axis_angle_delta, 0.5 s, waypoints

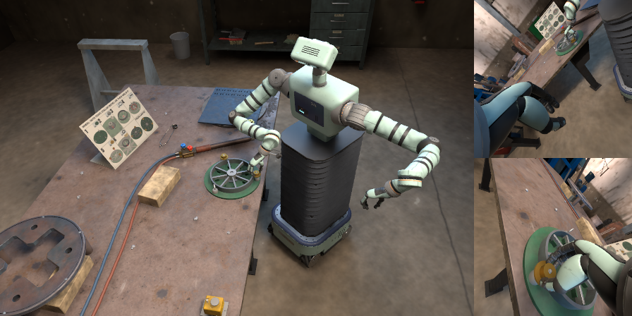R 389 -71 60, 0 1 -100, 96 -27 0, 24, tips 12 20 104, 21 56 105, 5 58 105. L 299 520 242, 0 0 -100, -64 77 0, 19, tips 13 -24 104, 18 -56 106, 3 -55 105. Base. Camera 1231 957 1361, -43 -61 -67, -78 63 -7

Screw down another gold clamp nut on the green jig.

right position: 0.1 0.0 -0.1; rotation: -0.01 0.00 1.00 55.8; gripper: 3.8; thumb: 0.1 -0.5 0.0; index: -0.1 0.9 0.0; middle: 0.0 0.6 0.0
left position: 0.0 -0.1 0.0; gripper: 1.9; thumb: 0.0 0.1 0.0; index: 0.0 0.0 0.0; middle: 0.0 0.0 0.0
base: 0.0 0.0 0.0
